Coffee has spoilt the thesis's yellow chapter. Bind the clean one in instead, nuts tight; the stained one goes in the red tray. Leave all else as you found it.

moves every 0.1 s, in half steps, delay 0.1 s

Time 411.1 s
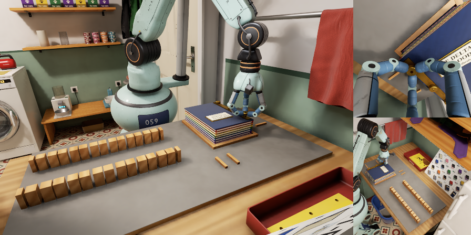C523 R557571411500600500432500573015t500484631i514507632m487508631e506446445

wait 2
R501502497
hold
R502502499
R501502502
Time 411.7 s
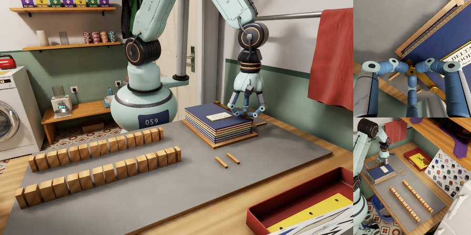C523 R557571411500600500432500573015t500484631i513507632m487508631e507446445

hold
R499502503
R498502501i494497497m504496497
R498502501
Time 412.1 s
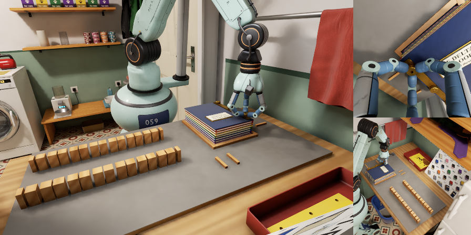C523 R557571412500600500432500573015t500484631i513507632m487508631e507446445

R497502499
R499502498
R499502498
R499502498
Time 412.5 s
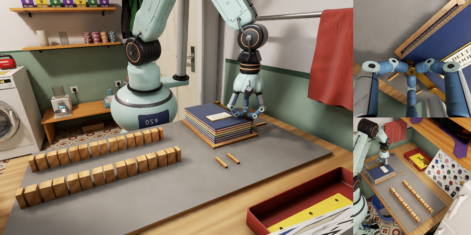C523 R557572411500600500432500573015t500484631i513507632m486507631e507447445

R500502500
hold
R500502500
hold
Ri496497497m506498497
R500500500
R500500500500526500500t500506496i493495495m509496495
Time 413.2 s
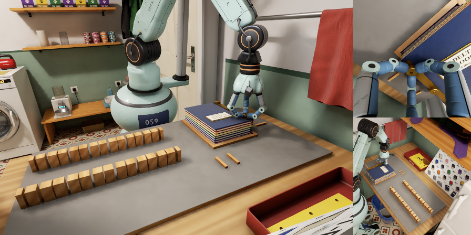C523 R557572411500600500432500573015t500484631i512507632m486507632e507447445

R500500500500572500500t500507496
R500500500500606500500i492495494m509495494
R500500500500618500500
R500500500500618500500
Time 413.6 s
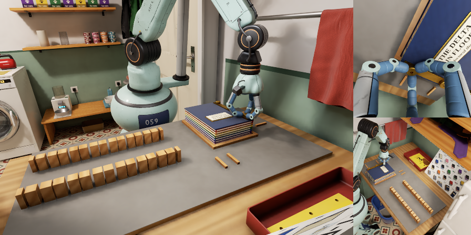C523 R557572411500600500472500596015t500484631i513507632m487507631e507447445

R499500498500618500500
R499500498500620500500
R499500498500618500500
R500500500502618499500
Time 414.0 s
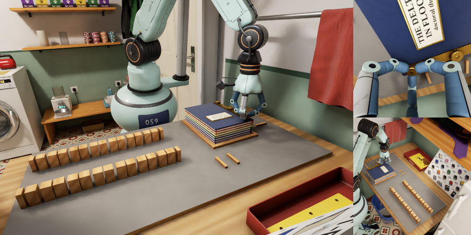C523 R557572411500600500557500582014t500485631i513508632m487508631e507447445

R498500501502618499500
R497500499500618500500
R497500499500618500500
R498500501500618500500
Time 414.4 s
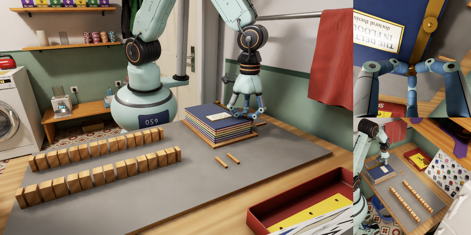C523 R557572411500600500600500507015t500485631i513508632m487508631e507447445

R498500501500620500500
R498500501500620500500
R498500501500620500500
R498500501502618499500
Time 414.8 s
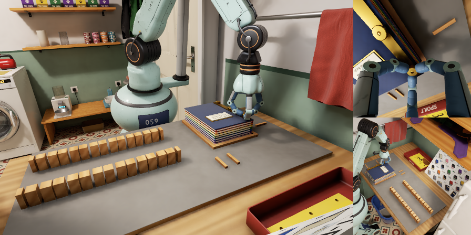C523 R557572411500600500569500427015t500485631i513508632m487508631e507447445

R498500501502618499500
R498500501500618500500
R498500501500620500500
R500500500500620500500
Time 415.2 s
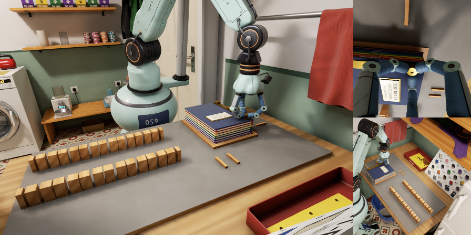C523 R557572411500600500487500401015t500485631i513507632m487508631e507447445

R500500500500618500500
R500500500500618500500
R498500501500618500500
R498500501500618500500
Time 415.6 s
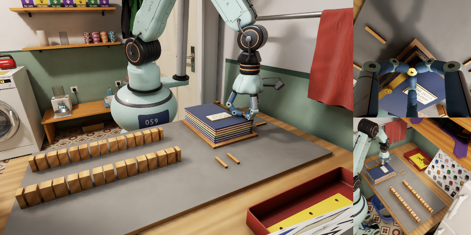C523 R557572411500600500414500448014t500485631i513507632m487508631e507447445

R500500500500618500500
R500500500500592500500
R500500500500546500500
hold
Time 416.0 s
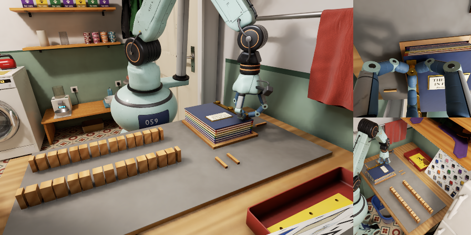C523 R557572411500600500404500527015t500484631i513507632m487507631e507447445

hold
R500500500500500500500t500504497i493496495m506496496
R500498500500502500500t500501499i497499499m502498499
R500496500500496500500t500499500i501500500m499500500
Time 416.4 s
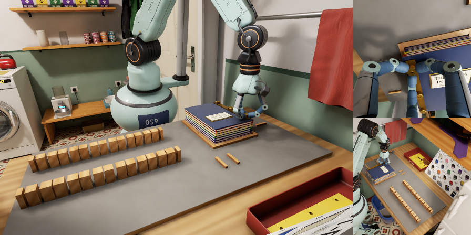C523 R557572411500600500405500532015t500484631i513507631m487507631e507447445

R500496500500454500500t500497500i503502500m497502500
R500498500500406500500t500497500
R500498500500386500500
R500500500500384500500i501501500m499501500
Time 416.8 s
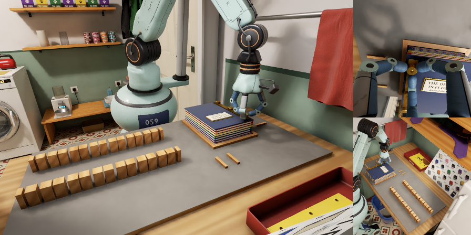C523 R557572411500600500401500487021t500481632i516509632m484509632e507447445

R500500500500380500500i501501500m499501500
R500500500500382500500t500499501i501501501m499501501
R500500500500382500500m499501501
R500500500500380500500
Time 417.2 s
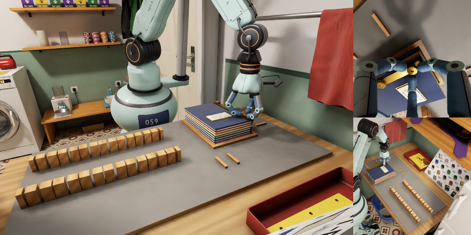C523 R557572411500600500448500415023t500480632i517510632m483510632e507446445

R500500500500380500500i501500500
R500500500500380500500m499500500
R500500500500382500500
R499500498500382500500
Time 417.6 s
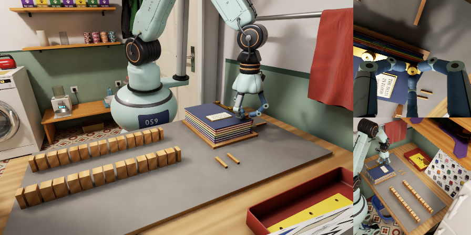C523 R557572411500600500535500406025t500479632i518510632m483510633e507446445

R499500498500382500500
R500500500500380500500
R500500500500380500500
R500500500500382500500
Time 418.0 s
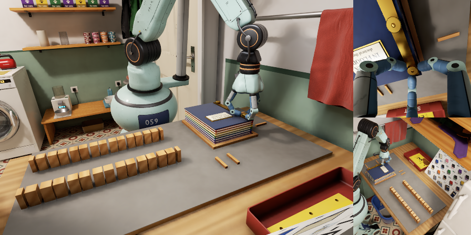C523 R557572411500600500595500469025t500479633i518510632m482510632e507446445

R500500500500382500500
R500500500500382500500
R500500500498382501500
R500500500498382501500
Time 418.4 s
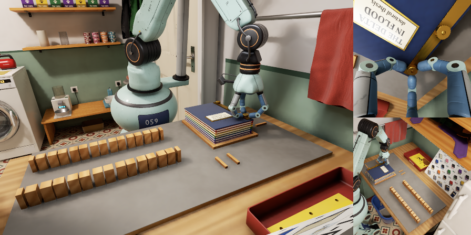C523 R557572411500600501584500554025t500479633i518510632m482510632e507447445

R501500502500380500500
R500500500500380500500
R500500500500382500500
R500500500500382500500
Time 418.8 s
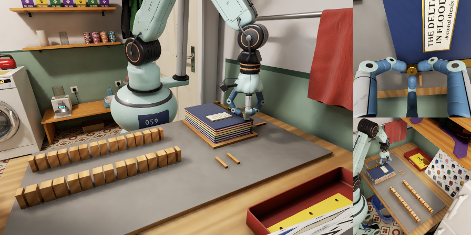C523 R557572411500600500510500599025t500479633i518510632m482510632e507447445

R500502500500382500500
R500502500500390500500t500505500i496498500m504498500
R500502500500428500500
Rt500505500i496498500m504498500
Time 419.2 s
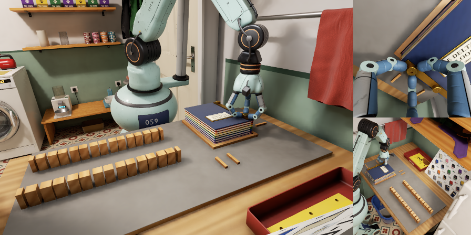C523 R557572411499600500434499575021t500482633i516509632m484510633e507447445

Rt500499500i496498500m504497500
Ri496498500m500499500
Rt500501499i498499499m502499499
Rt500506497i494497496m507497495
Rt500507496i492496494m509495494
R500500500500508500500
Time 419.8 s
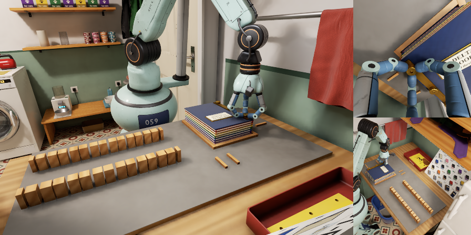C523 R557572411499600500431500572016t500483632i513507633m486508633e507447445

R500498500500548500500t500505497
R500498500500594500500i493496495
R500500500500614500500i492496495
R500500500500618500500t500506497i491495494m509495494
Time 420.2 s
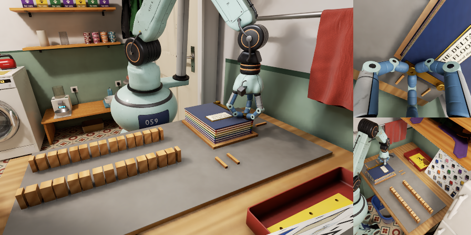C523 R557572411499600500460500592015t500484632i513507632m487508632e507447445

R500500500500618500500t500507496i490495493m510494493
R500498500500618500500m511493492
R500498500500620500500
R500500500500620500500i490495492
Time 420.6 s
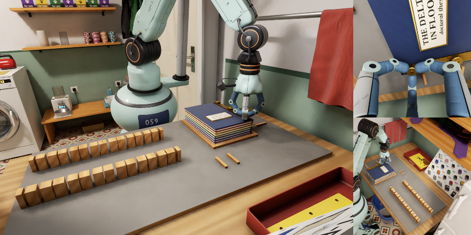C523 R557572411500600500546500589014t500485632i513507632m487508632e507447445

R499500498500618500500
R499500498500618500500
R499500498500618500500
R498500501502618499500
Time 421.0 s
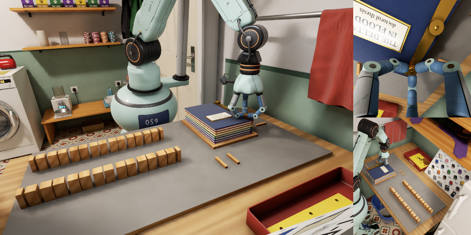C523 R557572411500600500598500519014t500485632i513507632m487508632e507447445

R498498501502620499500
R497500499500618500500
R498500501500618500500
R498500501500620500500
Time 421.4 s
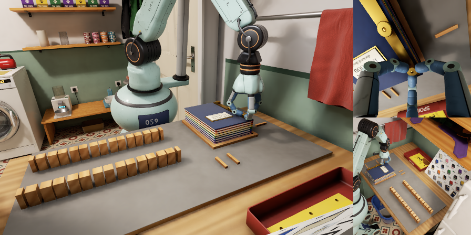C523 R557572411500600500577500436014t500485632i513507632m487508632e507447445

R498500501502618499500
R498500501502618499500
R498500501500620500500
R498500501500620500500
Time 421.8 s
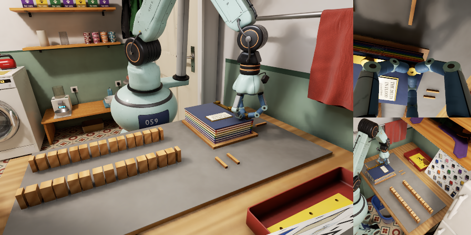C523 R557572411500600500498500400014t500485632i513507632m487508632e507447445

R498500501500618500500
R498500501500618500500
R498500501500618500500
R500500500500620500500
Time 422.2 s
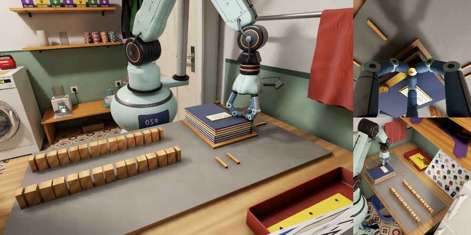C523 R557572411500600500421500438014t500485632i513507632m487508632e507447445

R500500500500620500500t500508495i489496493m510494493
R500500500500610500500
R500500500500568500500
R500500500500526500500
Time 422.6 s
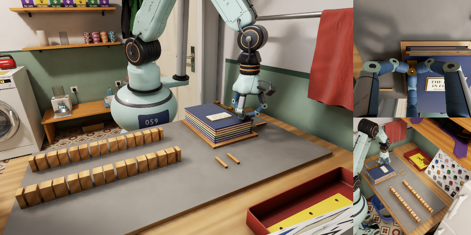C523 R557572411500600500402500520014t500485632i513507632m487508632e507447445

hold
hold
Rt500506496i492497495m508496495
R500498500500502500500t500502499i497499499m503498499
R500496500500496500500t500499500i501500500m499500500
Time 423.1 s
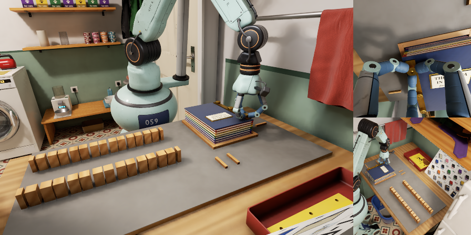C523 R557572411500600500405500532014t500485632i513508632m487508632e507447445

R500496500500452500500t500497500i503501500m497501500
R500498500500406500500t500496499i503502499m497502499
R500498500500384500500
R500500500500382500500t500499500
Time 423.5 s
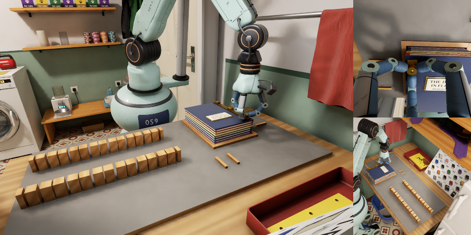C523 R557572411500600500400500497020t500482632i515509632m484509632e507447445

R500500500500380500500t500499501i501501501
R500500500500382500500i501500501m499500501
R500500500500380500500i501500501
R500500500500380500500
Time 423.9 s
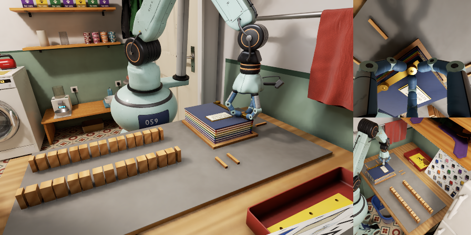C523 R557572411500600500439500421024t500480632i517510632m483510632e507447445

R500500500500382500500
R500500500500382500500
R500500500502380499500
R500500500502382499500
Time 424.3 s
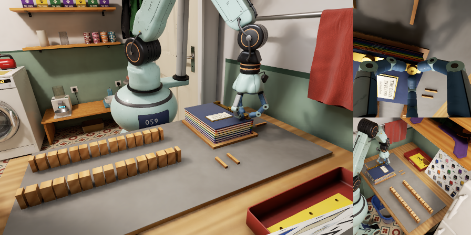C523 R557572411500600499524500403024t500480632i517510632m483510633e507447445

R500500500500382500500
R500500500500382500500
R500500500500380500500
R500500500500382500500
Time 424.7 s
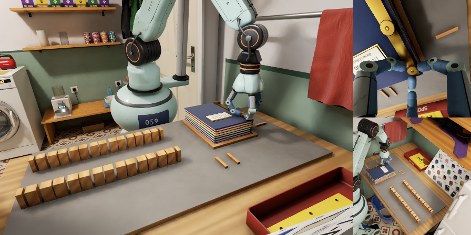C523 R557572411500600500591500458024t500480632i517510632m483510633e507447445

R500500500500380500500
R500500500500382500500
R500500500499382498500
R500500500499382498500
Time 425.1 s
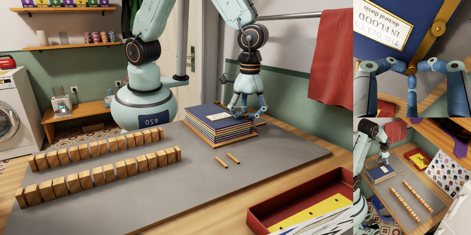C523 R557572411500600501589500545024t500480632i517510632m483510633e507447445

R500500500498382501500
R500500500498380501500
R500500500500382500500
R500500500500382500500
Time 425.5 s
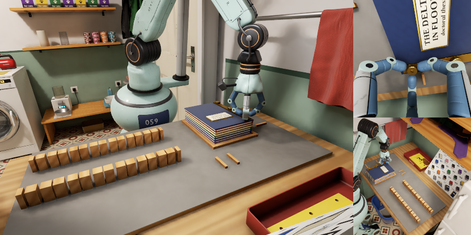C523 R557572411500600500521500598024t500480632i517510632m483510633e507447445

R500502500500380500500
R500502500500388500500t500505500i496498500m505497500
R500500500500430500500
R500500500500474500500t500505500i496498500
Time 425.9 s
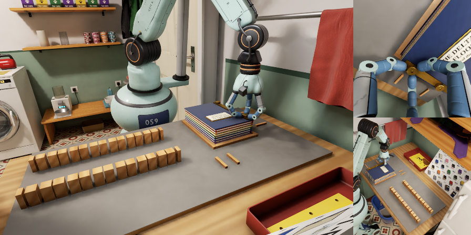C523 R557572411500600500439500579023t500480632i517510632m483510633e507447445

Rt500501500i496498500m501500499
Rt500501498i497498498m504498497
Rt500504497i493496495m508496495
R500500500500510500500t500506496i492495494m509495494
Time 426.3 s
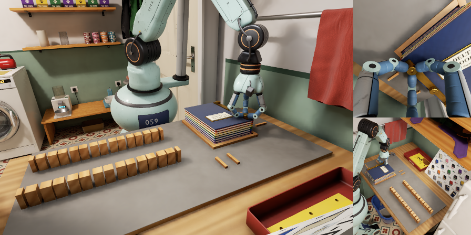C523 R557572411500600500430500572016t500484632i513508633m486508633e507447445

R500500500500550500500t500505497i493496495
R500500500500594500500
R500500500500616500500t500505497
R500500500500616500500t500506497i491496494m509494494
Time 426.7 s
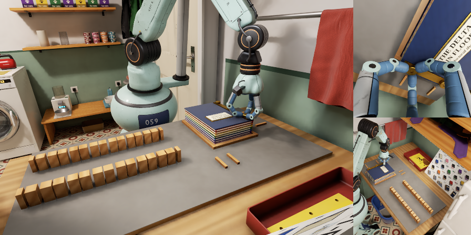C523 R557572411500600500471500596015t500484632i513507632m487508632e507447445

R500500500500620500500t500507496i490495493m510493493
R500500500500618500500
R500498500500616500500
R500498500500620500500m511493493
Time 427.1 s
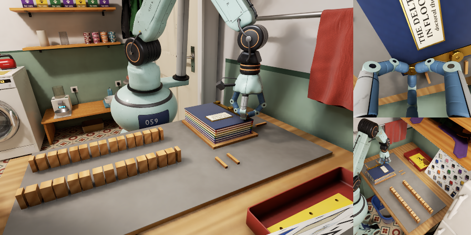C523 R557572411500600500555500583014t500485632i513507632m487507632e507447445

R500500500500622500500
R498500501500618500500
R498500501502620499500
R498500501502618499500
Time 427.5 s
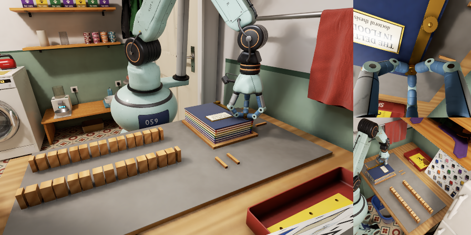C523 R557572411500600500600500508014t500485632i513507632m487507632e507447445

R498500501500618500500
R498500501500616500500
R498500501502618499500
R498500501502618499500
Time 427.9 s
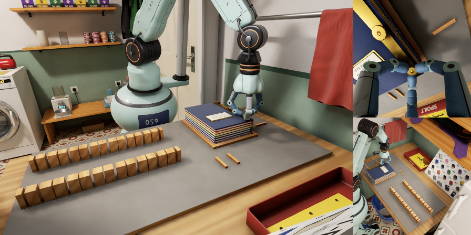C523 R557572411500600500569500428014t500485632i513507632m487508632e507447445

R498500501500618500500
R498500501500620500500
R500500500500620500500
R500500500500618500500
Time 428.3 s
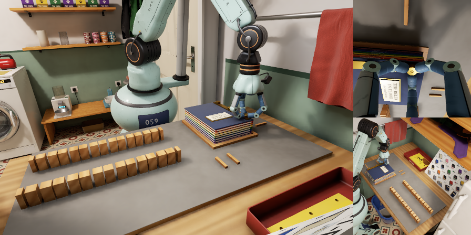C523 R557572411500600500487500401014t500485632i513507632m487507632e507447445

R500500500500618500500
R500500500500618500500
R500500500500618500500
R500500500500618500500
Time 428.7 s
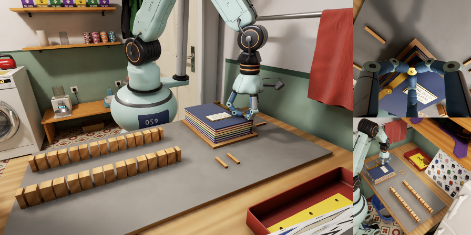C523 R557572411500600500415500448014t500485632i513507632m487507632e507447445

R500500500500620500500
R500500500500612500500
R500500500500568500500
R500500500500524500500
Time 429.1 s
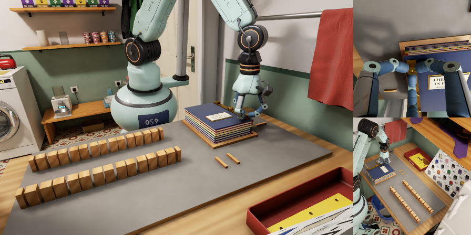C523 R557572411500600500404500527014t500485632i513507632m487507632e507447445

Rt500505497i491496494m508494494
Rt500504497i492497495m507494495
Rt500503498i494498496m505496496
R500498500500502500500t500501499i498499499m502499499
R500496500500496500500t500499500i501500500m499501500
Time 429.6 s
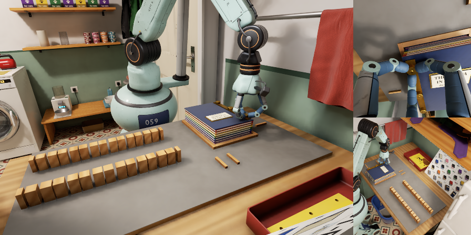C523 R557572411500600500405500532015t500484632i513507632m487507632e507447445

R500498500500452500500t500497500i503501500m498502500
R500498500500406500500t500497500i503502500m497502500
R500500500500386500500
R500500500500384500500m498501500
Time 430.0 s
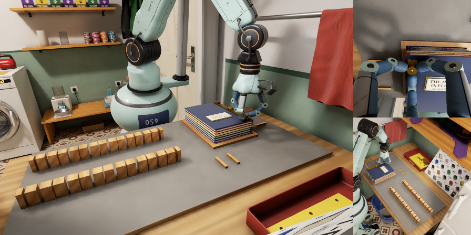C523 R557572411500600500400500497020t500481632i516508632m485509633e507447445

R500500500500382500500i501501500m498501500
R500500500500380500500
R500500500500382500500t500499501
R500500500500382500500
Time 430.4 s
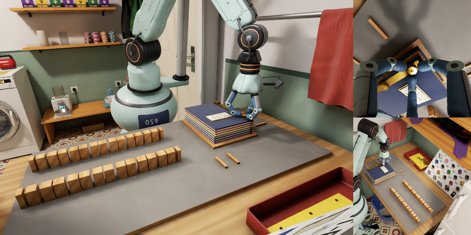C523 R557572411500600500439499421024t500480632i517510632m483510633e507447445

R500500500500382500500
R500500500500380500500
R500500500502380499500
R500500500500378500500
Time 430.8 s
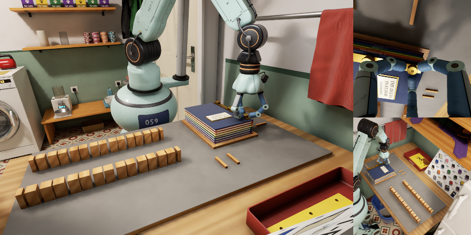C523 R557572411500600499523499403025t500480633i517510632m482510633e507446445

R499500498500380500500
R500500500500382500500
R500500500500380500500
R500500500500380500500
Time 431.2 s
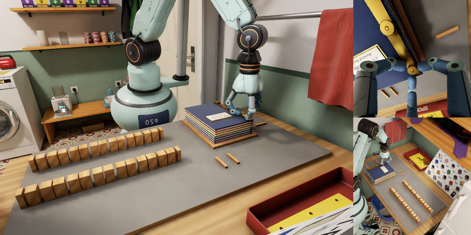C523 R557572411500600500590500457025t500480633i517510632m482510633e507447445

R500500500500382500500
R500500500500382500500
R500500500500382500500
R500500500498382501500
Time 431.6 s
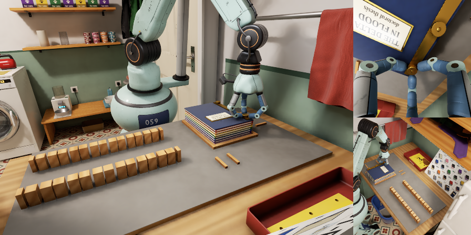C523 R557572411500600501589500545025t500480633i517510632m482510633e507447445

R500500500498382501500
R500500500500382500500
R500500500500382500500
R500500500500382500500
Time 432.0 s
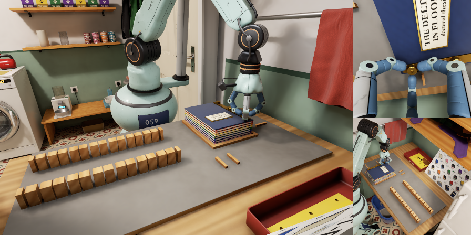C523 R557572411500600500521500598025t500480633i517510632m482510633e507447445

R500502500500380500500
R500502500500390500500t500505500i496498500m505497500
R500502500500432500500
R500500500500476500500t500505500
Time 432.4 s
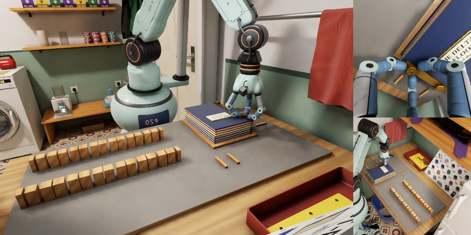C523 R557572411499600500438500579024t500480633i517510632m483510633e507447445

R500500500t500500499i496498500
Rt500500499i499500500
Rt500505496i493496495m508495494
Rt500510494i488493491m514492490
hold
